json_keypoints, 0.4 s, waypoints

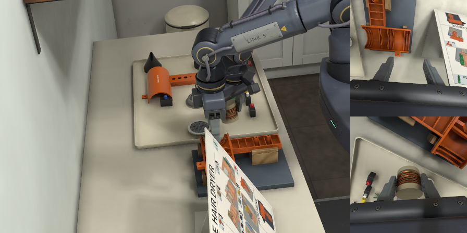R 451 -13 856, 8 -13 -99, 84 54 0, 49. L 519 207 967, 0 0 -100, 0 100 0, 60. Base. Camera 617 1322 1810, -1 -81 -58, -99 7 -9
{"right": {"points": [441.7, 2.9, 974.5, 422.6, -31.5, 856.1, 480.3, 5.6, 855.9]}, "left": {"points": [519.3, 207.8, 1087.0, 519.4, 247.4, 966.9, 519.5, 167.4, 967.2]}, "base": [0.0, 0.0, 0.000]}

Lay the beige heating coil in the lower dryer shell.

{"right": {"points": [481.2, 19.2, 1007.6, 438.8, 41.1, 893.0, 497.9, 64.2, 893.1]}, "left": {"points": [519.0, 207.9, 1087.2, 519.2, 247.5, 967.0, 519.3, 167.5, 967.3]}}
